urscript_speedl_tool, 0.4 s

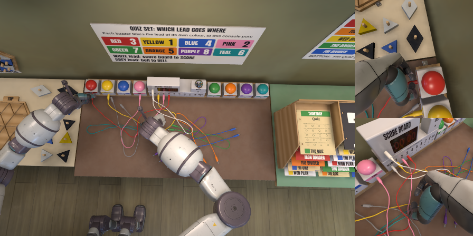R -153 1146 225, -57 82 3, 76 52 39, 10, tips 24 37 133, 26 80 136, 9 55 93. L -480 1194 391, 59 67 44, 72 -68 8, 0, tips 20 -42 133, 28 -66 136, 9 -56 78. Base. Camera 1236, 1 98 22, 100 -1 0

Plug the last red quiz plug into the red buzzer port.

speedl(in_tool([0.000, 0.000, 0.000, 0.00, 0.00, 0.00]), a=5) # right
rq_move(233) # right
set_thumb([0.000, 0.000, 0.000]) # right
set_index([0.000, 0.000, 0.000]) # right
set_middle([0.000, 0.000, 0.000]) # right
speedl(in_tool([-0.012, -0.005, -0.006, 0.00, 0.00, 0.00]), a=5) # left
rq_move(255) # left
set_thumb([-0.008, 0.023, 0.014]) # left
set_index([-0.007, -0.022, 0.017]) # left
set_middle([0.000, 0.000, 0.000]) # left
set_base([0.000, 0.000, 0.000])
